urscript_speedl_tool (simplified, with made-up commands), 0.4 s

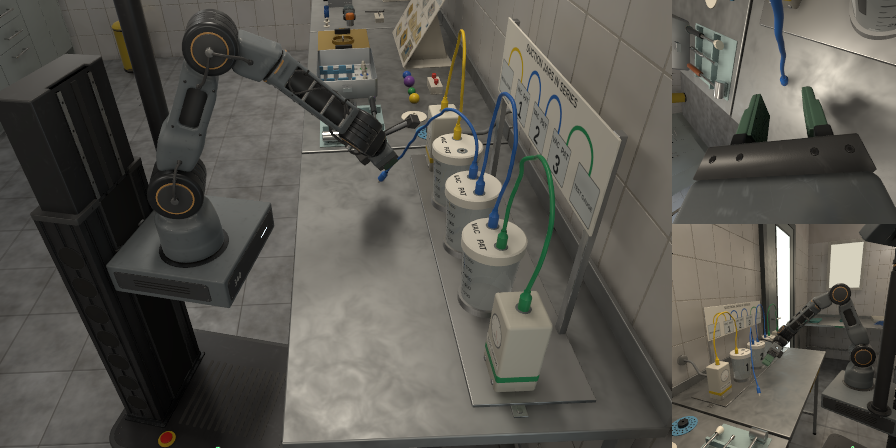R 84 657 1125, 31 70 65, 52 45 -73, 42. Base. Camera 795, -3 61 79, 100 5 0

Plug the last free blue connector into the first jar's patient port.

speedl(in_tool([-0.114, -0.023, 0.120, 0.14, -0.29, 0.08]), a=5)
rq_move(140)
set_base([0.000, 0.000, 0.000])
